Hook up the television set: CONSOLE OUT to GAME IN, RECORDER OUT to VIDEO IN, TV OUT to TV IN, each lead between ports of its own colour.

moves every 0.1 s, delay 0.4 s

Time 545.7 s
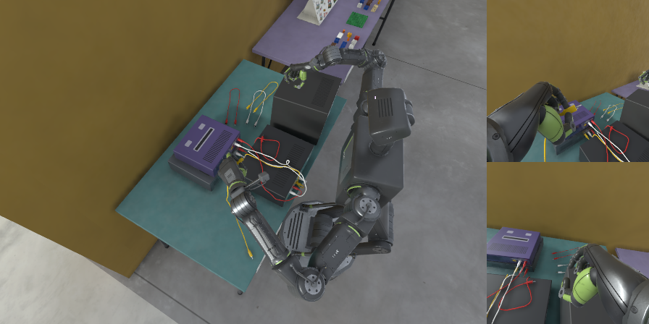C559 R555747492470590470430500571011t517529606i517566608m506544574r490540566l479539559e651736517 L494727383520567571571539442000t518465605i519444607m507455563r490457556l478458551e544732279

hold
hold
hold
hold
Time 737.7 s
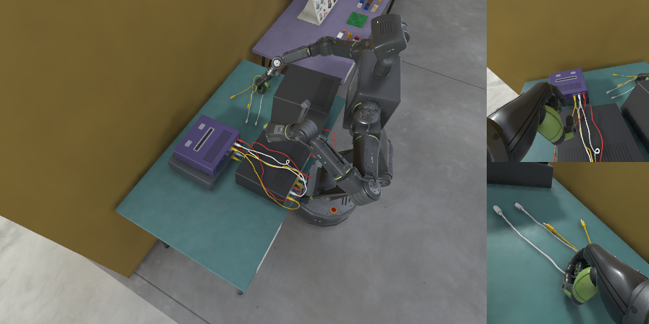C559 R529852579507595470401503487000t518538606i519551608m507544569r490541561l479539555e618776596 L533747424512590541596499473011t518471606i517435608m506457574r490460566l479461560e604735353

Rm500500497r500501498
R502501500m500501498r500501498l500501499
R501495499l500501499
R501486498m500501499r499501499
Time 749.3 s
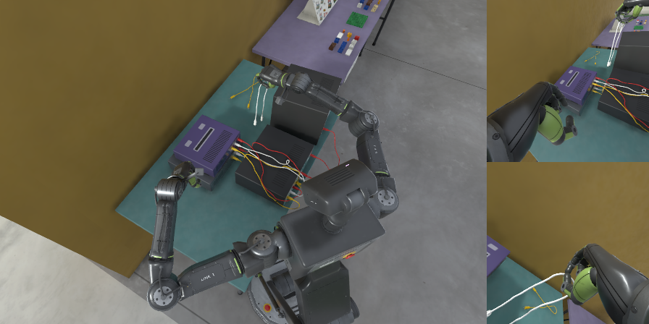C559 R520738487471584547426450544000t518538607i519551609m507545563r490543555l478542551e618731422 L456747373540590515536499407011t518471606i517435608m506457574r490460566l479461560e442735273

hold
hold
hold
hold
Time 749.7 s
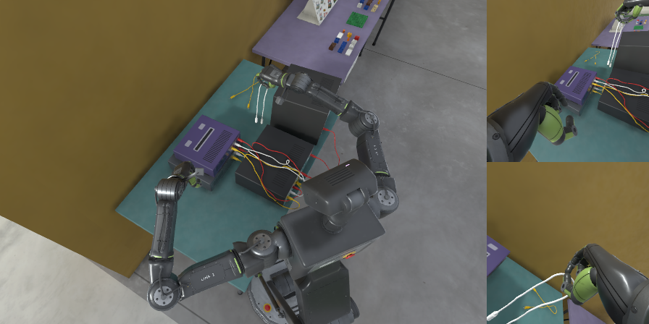C559 R520738487471584547426450544000t518538607i519551609m507545563r490543555l478542551e618731422 L456747373540590515536499407011t518471606i517435608m506457574r490460566l479461560e442735273

hold
hold
hold
hold
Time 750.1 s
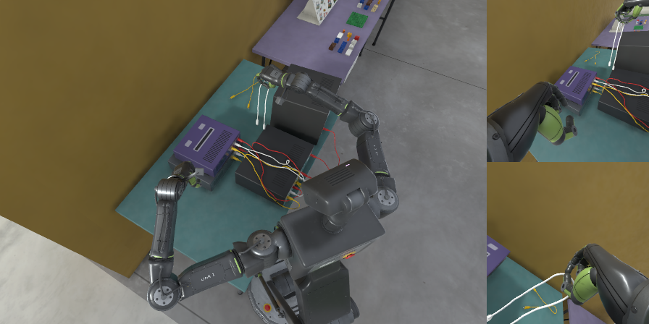C559 R520738487471584546426450544000t518538607i519551609m507545563r490543555l478542551e618731422 L456747373540590515536499407011t518471606i517435607m506457574r490460566l479461560e442735273

hold
hold
hold
hold
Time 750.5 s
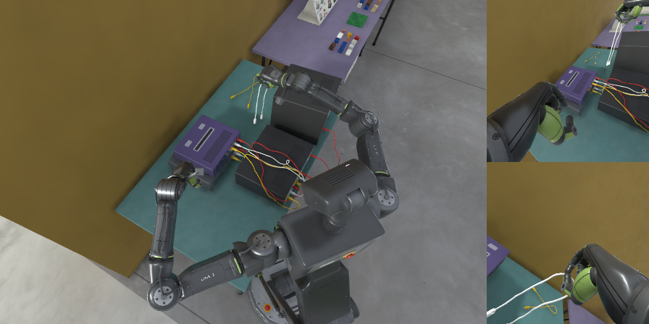C559 R520738487471584546426450544000t518538607i519551609m507545563r490543555l478542551e618731422 L456747373540590515536499407011t518471606i517435607m506457574r490460566l479461560e442735273

hold
hold
hold
hold
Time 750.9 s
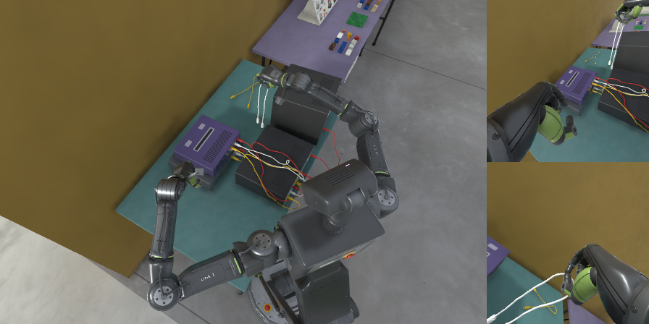C559 R520738487471584546426450544000t518538607i519551609m507545563r490543555l478542551e618731422 L456747373540590515536499407011t518471606i517435607m506457574r490460566l479461560e442735273

hold
hold
hold
hold
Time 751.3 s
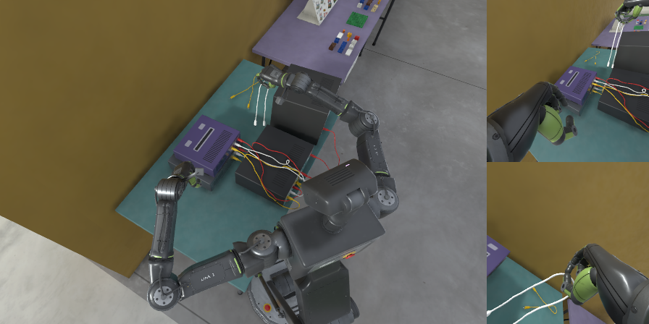C559 R520738487471584546426450544000t518538607i519551609m507545563r490543555l478542551e618731422 L456747373540590515536499407011t518471606i517435607m506457574r490460566l479461560e442735273

hold
hold
hold
hold
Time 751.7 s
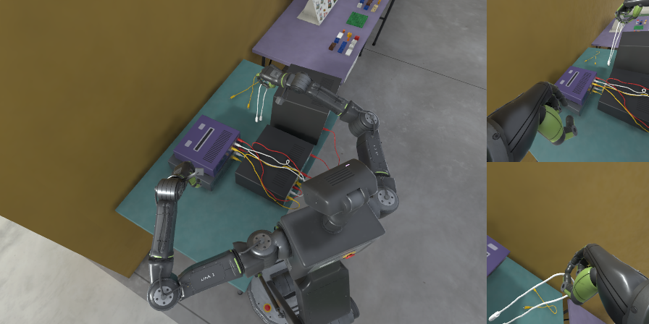C559 R520738487471584546426450544000t518538607i519551609m507545563r490543555l478542551e618731422 L456747373540590515536499407011t518471606i517435608m506457574r490460566l479461560e442735273

hold
hold
hold
hold
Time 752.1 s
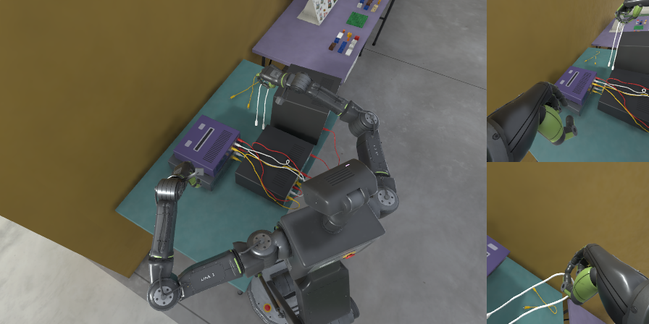C559 R520738487471584546426450544000t518538607i519551609m507545563r490543555l478542551e618731422 L456747373540590515536499407011t518471606i517435608m506457574r490460566l479461560e442735273

hold
hold
hold
hold
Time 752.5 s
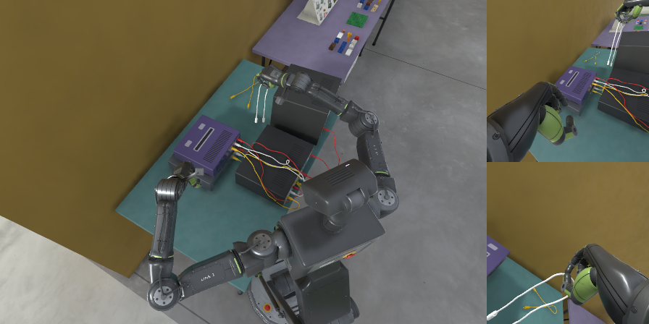C559 R520738487471584546426450544000t518538607i519551609m507545563r490543555l478542551e618731422 L456747373540590515536499407011t518471606i517435607m506457574r490460566l479461560e442735273

hold
hold
hold
hold
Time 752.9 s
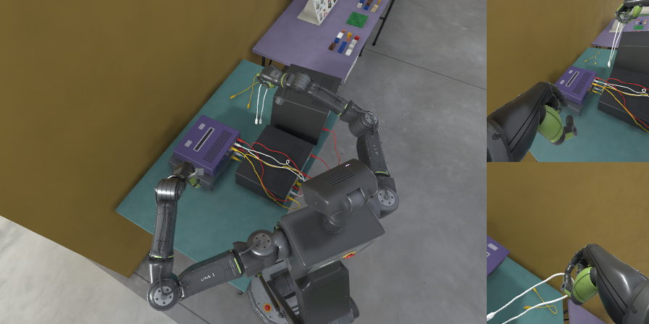C559 R520738487471584546426450544000t518538607i519551609m507545563r490543555l478542551e618731422 L456747373540590515536499407011t518471606i517435607m506457574r490460566l479461560e442735273

hold
hold
hold
hold
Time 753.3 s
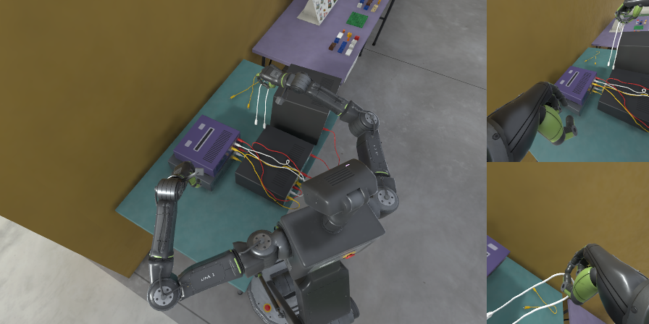C559 R520738487471584546426450544000t518538607i519551609m507545563r490543555l478542551e618731422 L456747373540590515536499407011t518471606i517435607m506457574r490460566l479461560e442735273

hold
hold
hold
hold
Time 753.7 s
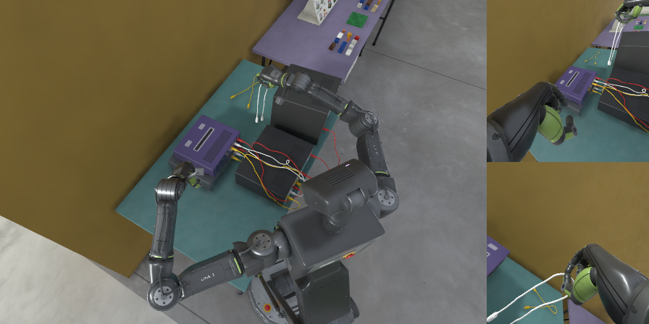C559 R520738487471584546426450544000t518538607i519551609m507545563r490543555l478542551e618731422 L456747373540590515536499407011t518471606i517435607m506457574r490460566l479461560e442735273

hold
hold
hold
hold
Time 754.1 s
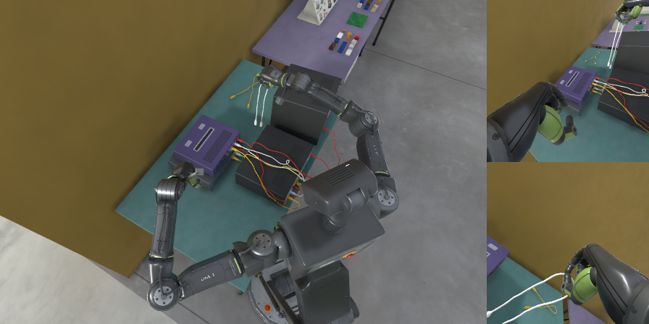C559 R520738487471584546426450544000t518538607i519551609m507545563r490543555l478542551e618731422 L456747373540590515536499407011t518471606i517435607m506457574r490460566l479461560e442735273

hold
hold
hold
hold
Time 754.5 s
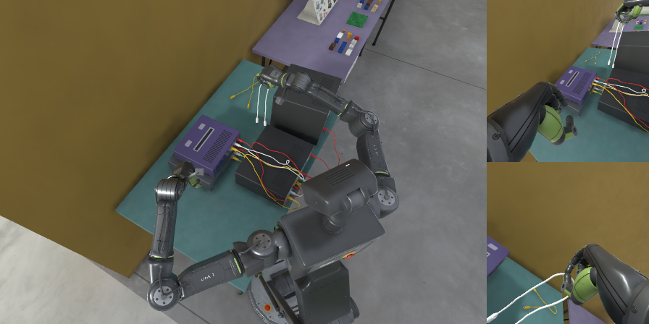C559 R520738487471584546426450544000t518538607i519551609m507545563r490543555l478542551e618731422 L456747373540590515536499407011t518471606i517435607m506457574r490460566l479461560e442735273

hold
hold
hold
hold
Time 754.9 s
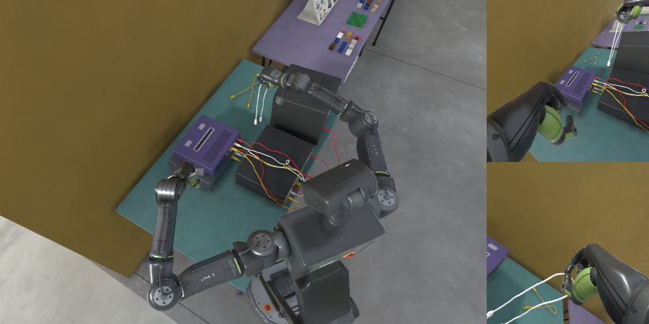C559 R520738487471584546426450544000t518538607i519551609m507545563r490543555l478542551e618731422 L456747373540590515536499407011t518471606i517435607m506457574r490460566l479461560e442735273

hold
hold
R506501491
R512503482
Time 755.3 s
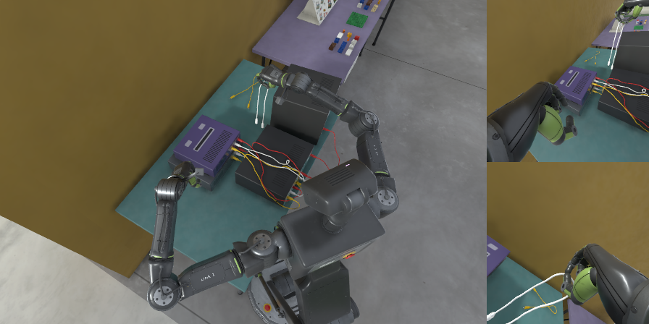C559 R520738487471584546426450544000t518538607i519551609m507545563r490543555l478542551e618731422 L456747373540590515536499407011t518471606i517435607m506457574r490460566l479461560e442735273

R518509476
R521515474t501512492i502489492
R522522478t502514491i503487491
R522527483t502516490i503486489
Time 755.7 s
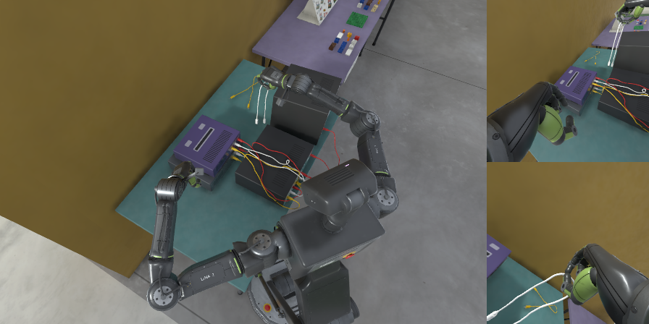C559 R522739484471584547426450544000t518538607i519551609m507545563r490543555l478542551e622732422 L456748373540590515536499407011t518471606i517435608m506457574r490460566l479461560e442735273

R523529486t502518488i503485488
R524527486498499499500t502519487i504483487e527512493
R525525485497499498500t502515490i503486490e527507492
R526524485497499498500t502516490
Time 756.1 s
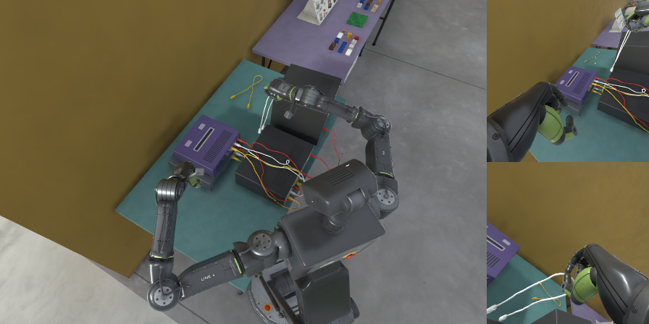C559 R531748474471584547426450544000t518538607i519551608m507545563r490543555l478542551e634739420 L457747373540590515536499407011t518471606i517435607m506457574r490460566l479461560e442736273

R527524485497499498500t501512493i502490493m500500499
R528522485497500498500t501511494
R528522485497500498500i502491493
R528522485497499498500
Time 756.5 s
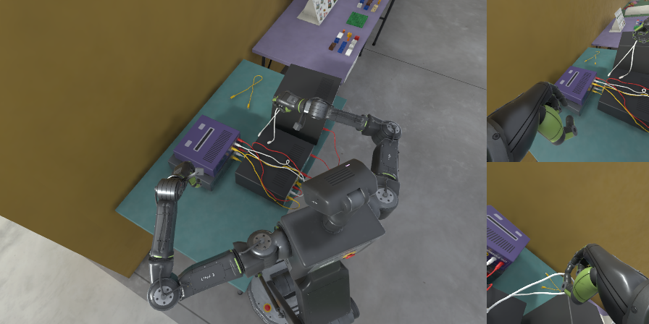C559 R542760468473585544424453545000t518538608i519550608m507545563r490543555l478542551e646743417 L456748373540590515536499407011t518471606i517435607m506457574r490460566l479461560e442736273

R528522484496499498500m500500501
R528522484496499498500
R528522485496499497500
R527522485495499497500
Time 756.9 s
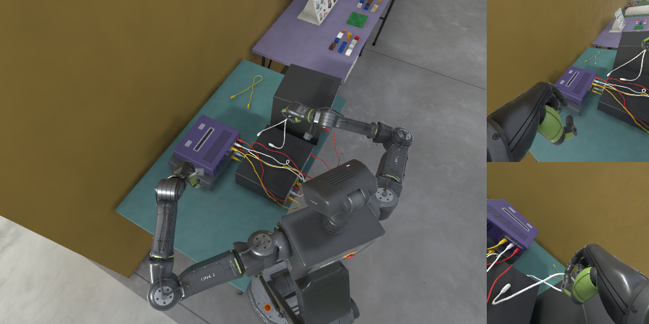C559 R553770461475588541423456546000t518538608i519551609m507545562r490543555l478542551e658747411 L456747373540590515536499407011t518471606i517435608m506457574r490460566l479461560e442736273

R527523485495498498500
R527523486495498498500
R526524486494499497500
R526524486494499497500
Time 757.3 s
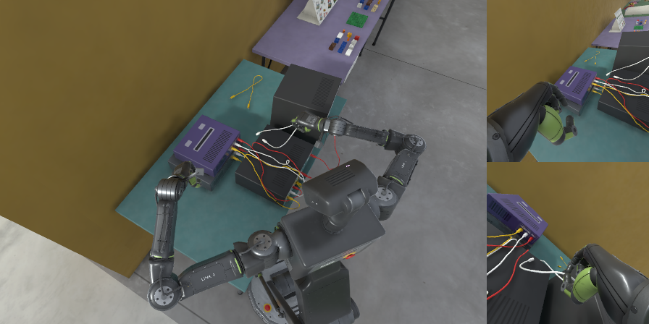C559 R565781454478591535421462548000t518538608i519551609m507545563r490543555l478542551e668748403 L457747373540590515536499407011t518471606i517435608m506457574r490460566l479461560e442736273

R526525486494499498500
R525525487494499498500
R525525487493499498500
R525525487493499498500
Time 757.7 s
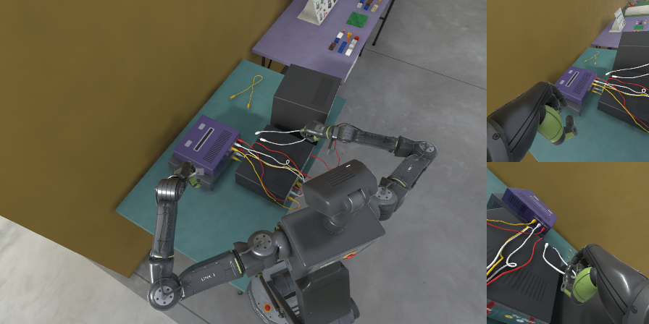C559 R577792448480594527418469549000t518538608i519551609m507545563r490543555l478542551e676748395 L457747373540590515536499407011t518471606i517435607m506457574r490460566l479461560e442736273

R524524488494499498500
R522522489494499498500
R519517490495499498500t502511493i503488492
R517514491496499498500t502511492i503486490
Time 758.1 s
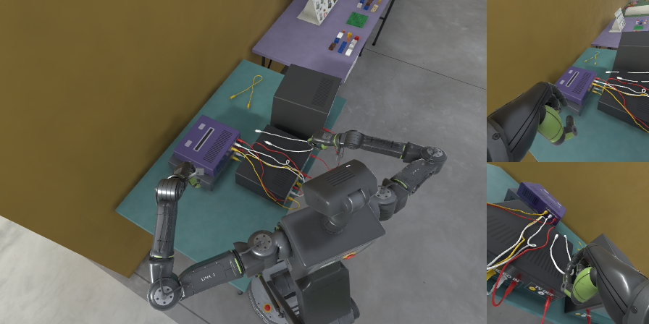C559 R587803442483597517417476550000t518539608i519551609m507545563r490543555l478542551e682747388 L457747373540590515536499407011t518471606i517435607m506457574r490460566l479461560e442736273

R508507495t503512492i503486490
R502502499t503514491i504485489
Rt503516489i503485488
hold
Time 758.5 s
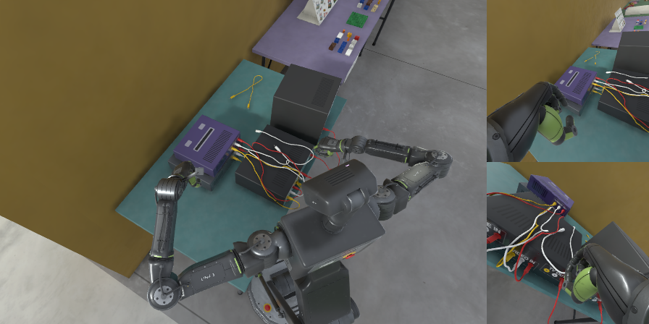C559 R595811438485598510416482551000t517542606i519550608m507545563r490543555l478542551e684746385 L456747373540590515536499407011t518471606i517435607m506457574r490460566l479461560e442736273

Rr500500501
Rt503514490i503486489m500500499r500500499l500500499
R500499499t502509493i502490492m500501497r500501498l500501498
R499499499t501505496i501495496
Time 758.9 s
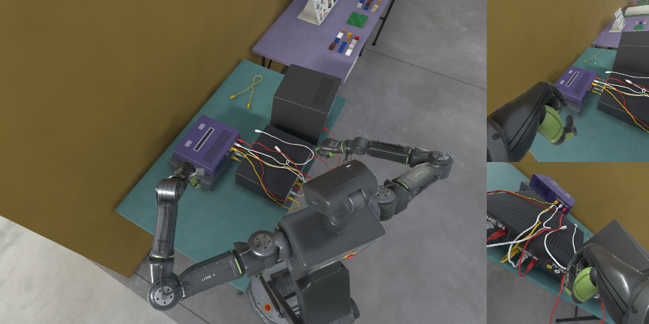C559 R596813438485598509415482550000t517542606i520550608m507545563r490543555l478542551e685746384 L457747373540591515536499407011t518471606i517435607m506457574r490460566l479461560e442736273

Rt501499499i501500499m500501498r500501498
Ri500501500m500499502r500500501l501499501
Rt500499500m500499505r500499504l501499503
Ri500500499m500498506r500498505l501498504
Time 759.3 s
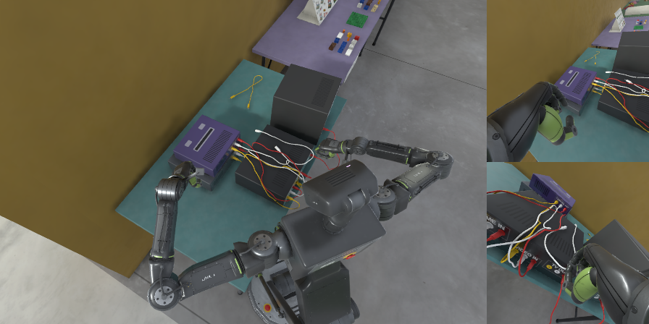C559 R596813438485598509415482550000t517541605i520550607m507546561r490544554l478542549e685746384 L457747373540591515536499407011t518471606i517435608m506457574r490460566l479461560e442736273

R501492499500502500500t500499500i500501500
R501480499499505500500t500495501i499507501m499499505r500499504l501499503
R502466498499508500500t500489502i498513501m499499507r500499504l500499503
R503455496498511500500t500489501i498513500m500500507l501498504
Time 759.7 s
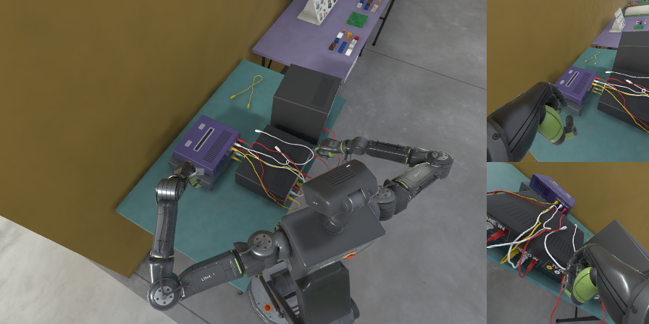C559 R595813437485598509415482550000t517539605i520552607m507545564r490542557l478541552e685746385 L457747373540590515536499407011t518471606i517435607m506457574r490460566l479461560e442736273

R504450495497513500500r500500502
R505448494497515500500t500498500i499503500r500500502l501499502
R504450494498516500500m500500501r500500502l500500502
R502455495498516500500i500499500r500500502
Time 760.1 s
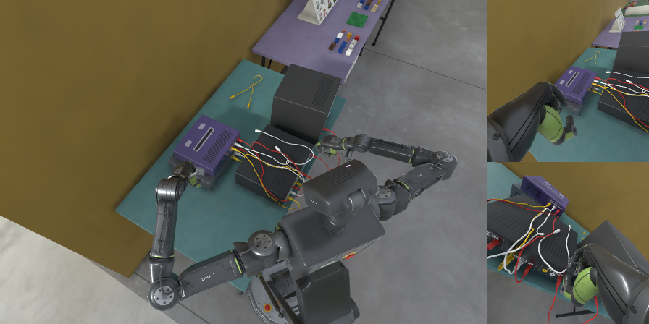C559 R596802437486599509421483558005t517532607i518562608m506543571r490541561l479540555e686744382 L457747373540591515536499407011t518471606i517435607m506457574r490460566l479461560e442736273

R500462495497517501500r500500502
R498470495497517501500t500501500l500501501e493496513
R496476496497517501500i500499500r500499501e490494517 Le502497498
R494481497497517501500
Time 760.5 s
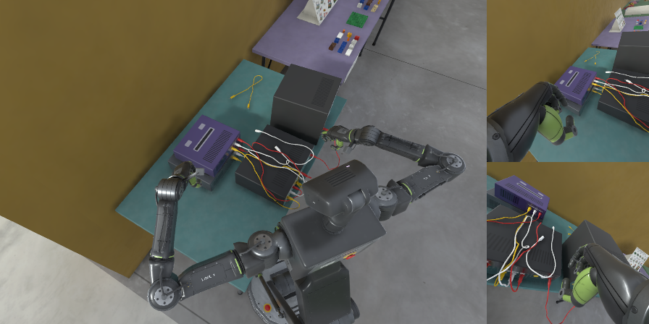C559 R598780434487599509436485576012t517528607i517567608m507543574r490541564l479538558e688740379 L457747373540590515536499407011t518471606i517435607m506457574r490460566l479461560e442736273

R494486497497518501500
R493489497498518502500
R492492497498518502500
R492494497498518502500
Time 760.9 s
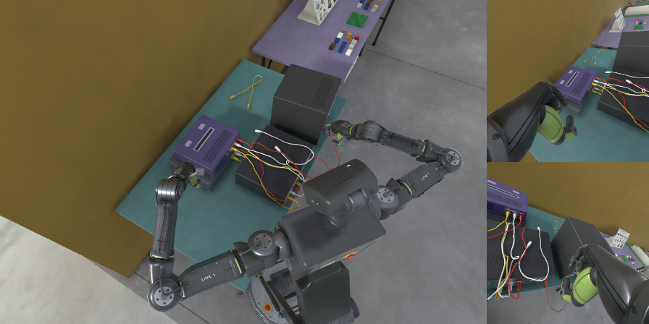C559 R596768432487599508458488590011t517529607i517566608m506543574r490540566l479539559e686738383 L457747373540591515536499407011t518471606i517435607m506457574r490460566l479461560e442735273

R491496497498517502500
R490498497499517502500e477495523
R490501497499518502500e473494523
R489502498499518502500e471496523
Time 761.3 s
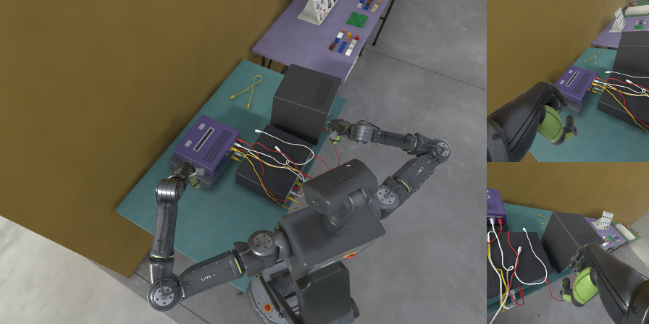C559 R593764431486599508489491599011t517529607i517565608m506543574r490540566l479539560e677737396 L457747373540591515536499407011t518471606i517435608m506457574r490460566l479461560e442735273

R487504499499517503500e470496521
R485506500499518503500e470492520
R484509501499518503500e468490518
R482513502499517502500e467491517
